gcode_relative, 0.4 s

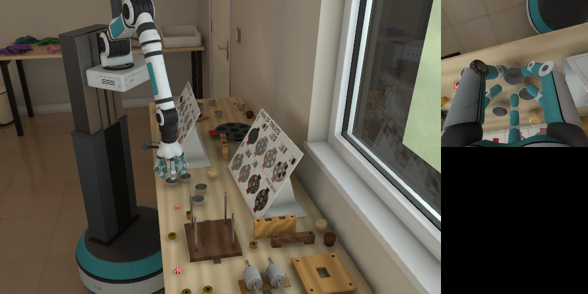R 479 -262 909, -1 0 -100, 52 85 0, 52, tips 0 -35 146, 32 -11 145, 19 27 146, -20 28 145, -32 -10 145. Base. Camera 1280 -1492 1773, -38 80 -46, 91 42 0

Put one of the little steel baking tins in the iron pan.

G91 G1 X0.4 Y0.2 Z-22.6 A0.0 B0.0 C0.0 S55.7
M100 (thumb) 0.0 -1.0 1.2
M100 (index) 2.6 -0.5 1.5
M100 (middle) 1.2 1.6 0.9
M100 (ring) -2.3 2.4 1.5
M100 (little) -3.1 -1.3 1.3
